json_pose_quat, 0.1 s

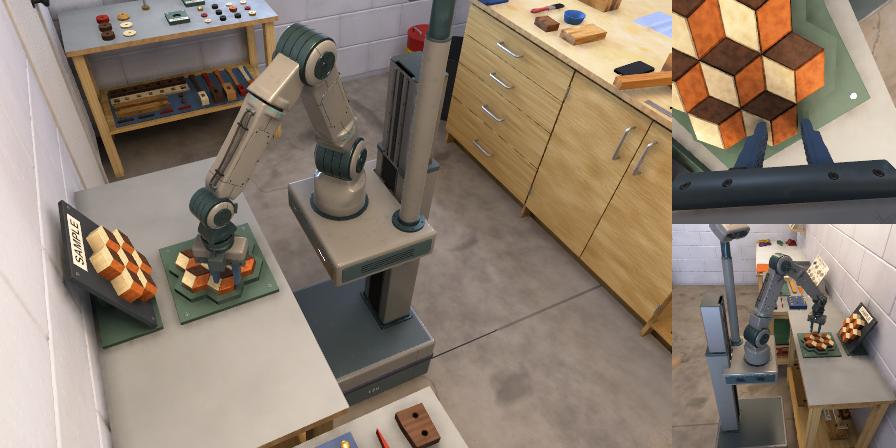R 433 183 57, 0 0 -100, -87 50 0, 38. Base. Camera 532 964 993, -31 -64 -71, -91 42 2
{"arm": {"position": [0.433, 0.183, 0.057], "rotation": [0.001, 0.501, -0.865, 0.000], "gripper": 0.038}, "base": [0.000, 0.000, 0.000]}

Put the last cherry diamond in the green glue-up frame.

{"arm": {"position": [0.429, 0.183, 0.088], "rotation": [0.000, 0.501, -0.865, 0.000], "gripper": 0.070}}
